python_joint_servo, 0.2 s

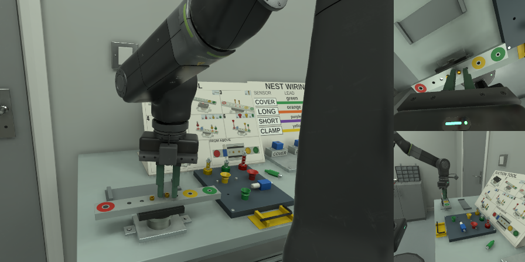R joints -16 22 94 0 64 -144, 482 50 84, 0 0 -100, -34 -94 0, 17. Torso joints 374. Base. Camera 18 194 364, 88 -38 -29, -37 -92 7
arm.servo_j([-0.274, 0.390, 1.636, -0.004, 1.115, -2.519])
arm.gripper.move(0.017)
torso.move(0.374)
base.move(0.000, 0.000, 0.000)

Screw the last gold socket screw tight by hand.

arm.servo_j([-0.274, 0.390, 1.633, -0.003, 1.116, -2.916])
